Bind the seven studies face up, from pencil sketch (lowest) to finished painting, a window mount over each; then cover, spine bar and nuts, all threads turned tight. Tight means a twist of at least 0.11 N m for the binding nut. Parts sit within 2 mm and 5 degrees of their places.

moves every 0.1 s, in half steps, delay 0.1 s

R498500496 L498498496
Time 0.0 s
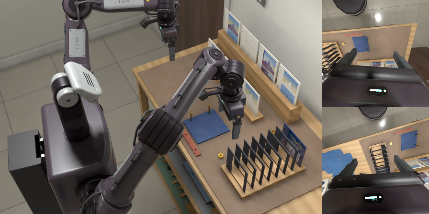C548 R538772475500600500475500597110e486705414 L491781577500600500475500597110e418707552

B500502498
B499507494
R497498498 B497513488
L496500502 B496520482
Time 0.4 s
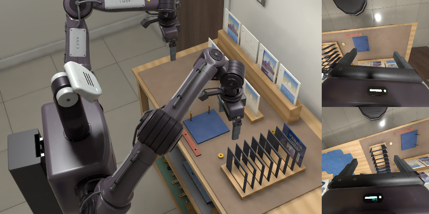C548 R538773474500600500476500597110e486705415 L492780578500600500476500597110e419707553

B495526477
B494532472
B493538467
R498500499 B492543462
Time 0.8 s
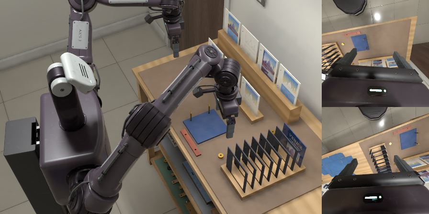C548 R534772476500600500482500598110e479705420 L495781582500600500482500598110e421707563

B492546459
B492550455
B492553453
B491555450
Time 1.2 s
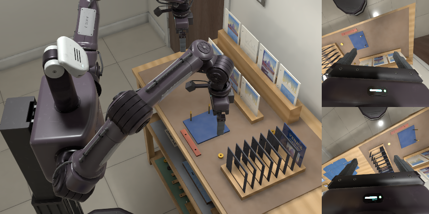C548 R529772480500600500497500600110e467705431 L506781591500600500497500600110e428707579

B491557449
B491558448
B490558449
B490557450
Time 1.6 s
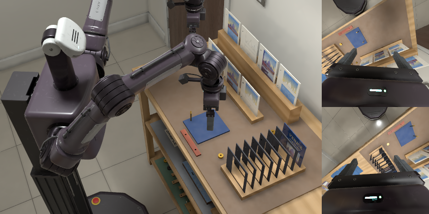C548 R524772485500600500513500599110e455705447 L518781598500600500513500599110e440707599

B491556450
B492553452
B492550455
B492546459
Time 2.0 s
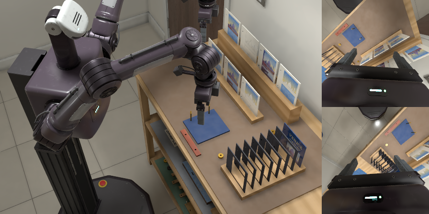C548 R519772491500600500527500596110e446705463 L531781603500600500527500596110e454707616

B492542462
B493538466
B494532471
B495526477
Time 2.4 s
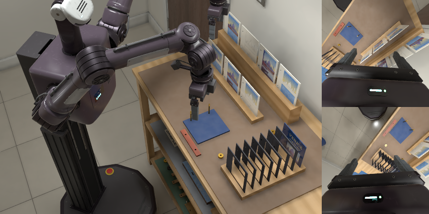C548 R517772495500600500538500592110e440705476 L541781606500600500538500593110e467707628

B496520482
B497514488
B499507494
hold
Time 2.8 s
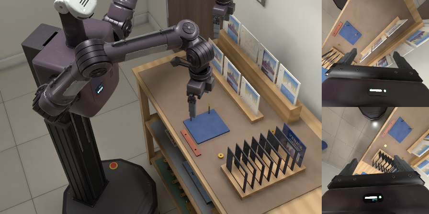C548 R516772498500600500542500591110e438705483 L546781607500600500542500591110e473707633

hold
hold
hold
hold
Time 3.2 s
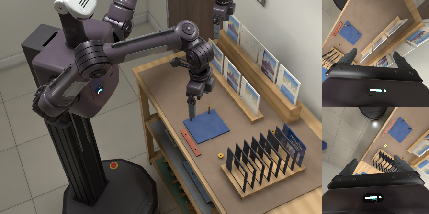C548 R516773497500600500543500591110e438705484 L545781606500600500543500591110e474707633

R491512511502460497500 L483520482495506496500
R488526519503418492500 L471542460492512491500
R484532521504404488500 L466562449487518485500
R483534522504404488500e480494467 L469576448482522484500
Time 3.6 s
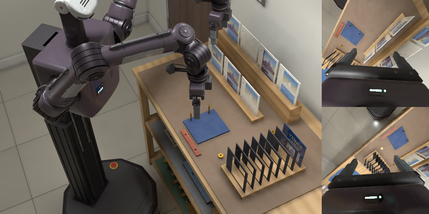C548 R515776500503600502504498600110e436704480 L542787601504600496548502588110e472710639

R484538528503406487500e481496472 L475586450481524482500
R484542533501406483500e484498472 L483590454481524482500
R484542533500404480500e486500476 L484592455479526484500
R484542531499404479500e486500482 L483592454479526484500
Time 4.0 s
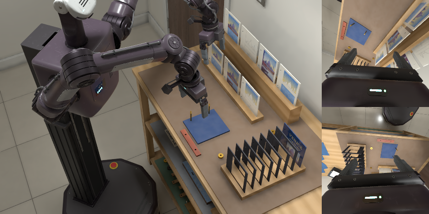C548 R512785507511599508436501577110e431703473 L538807591515597480564507577110e472726654

R482542529494406478500 L480590454481524482500
R481542531493408477500 L476586453482522481500e500568526
R483542532491408475500e505508484 L471584452482524481500e499542514
R483542532491408473500e507512485 L466584453482524481500
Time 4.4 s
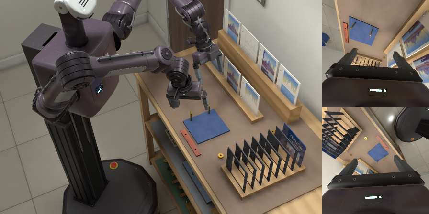C548 R509795514519597515403517515110e428702470 L533827580521590462578508562110e473743662

R484544531489408471500e507512488 L458582452482522481500
R484542531485410471500e512512491 L456574453482522481500
R483540532483410469500e512506501 L457562461485520481500
R483542532482410468500e514508501 L462548471487516485500
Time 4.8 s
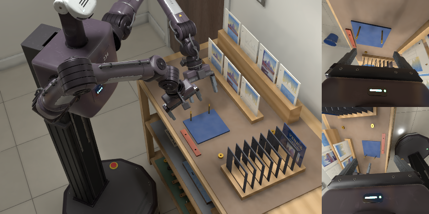C548 R506805521527594522422535448110e429704466 L525845569526581447588503547110e473750663

R481542531480412464500e518512499 L477524484492510491500
R483542532478414463500e518508509 L491506495
R484540531477414462500e519502525
R482540529474414462500e523510516
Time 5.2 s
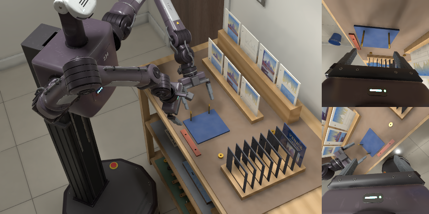C548 R503814529535589528483536408110e432706468 L521850566527576441591500541110e474753663

R484538528472416461500e527516508
R485534526469418461500e529520505
R487530523468418460500e529530492
R487526520468424463500e526528492
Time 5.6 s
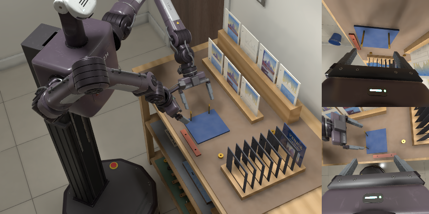C548 R500823535541585533550510414110e437708471 L521849566527576441591500541110e474753663

R491516511480454477500
R495504504493484492500
hold
hold
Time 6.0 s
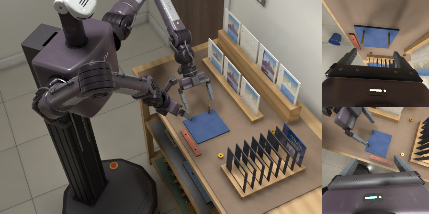C548 R499826537543583535572491432110e441712470 L521849566527576441591500541110e474753663

hold
hold
R497498498 L497498498
R495496496 L495498496
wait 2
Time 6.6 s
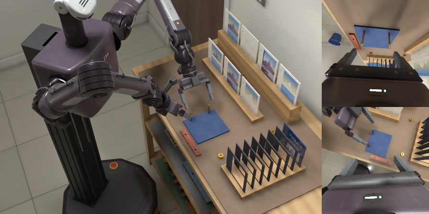C548 R498826537543583535572492431110e440712470 L521849566527576441591500541110e474754663

hold
R498524499e521522496 L503526490
R498548499500500497500e539552479 L508552481
R498558499e543572465 L507554485
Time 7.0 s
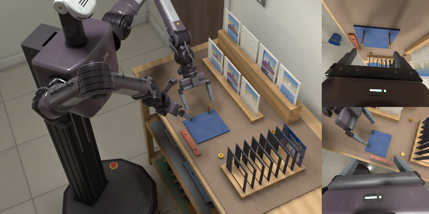C548 R498827537543583535572492431110e442713469 L521852565527576441591500541110e475757663

R500552497e535564474 L502538494
R497532498 L497518498
hold
L496498502
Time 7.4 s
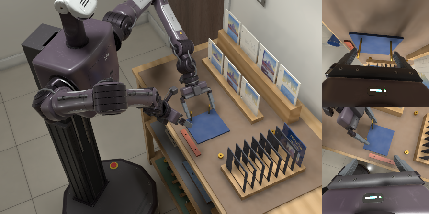C548 R499838537544583535572491431110e449725464 L523861563526576441591500541110e475769663

hold
hold
hold
hold
